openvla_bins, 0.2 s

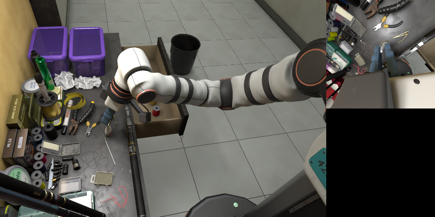R -160 30 659, -46 60 66, 26 -62 74, 12. Camera 1344, 10 -63 -77

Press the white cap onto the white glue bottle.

127 135 135 128 128 128 25
